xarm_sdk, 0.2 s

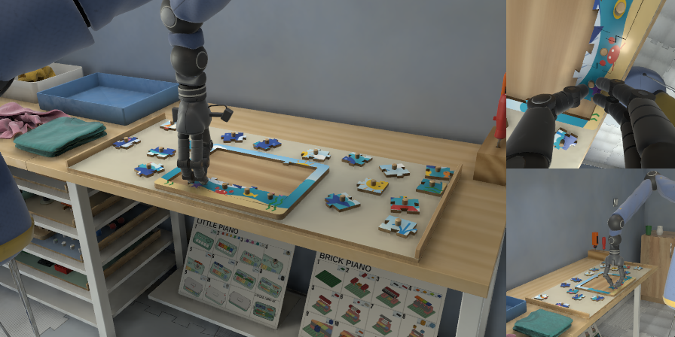R 594 -75 50, 0 0 -100, -89 -45 0, 8, tips 0 -15 176, 15 18 178, -15 15 178. Camera -133 -891 570, 67 60 -43, 65 -76 -4
arm.set_servo_cartesian([594.2, -75.3, 50.0, -179.9, -0.1, -63.3])
arm.set_gripper_position(47)
arm.move_thumb(0.0, -14.6, 176.3)
arm.move_index(15.2, 17.7, 178.4)
arm.move_middle(-15.2, 15.0, 178.1)

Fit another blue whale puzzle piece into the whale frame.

arm.set_servo_cartesian([606.1, -92.2, 71.0, -180.0, -0.1, -63.3])
arm.set_gripper_position(73)
arm.move_thumb(0.0, -19.6, 176.3)
arm.move_index(15.2, 20.7, 178.4)
arm.move_middle(-15.2, 19.0, 178.1)
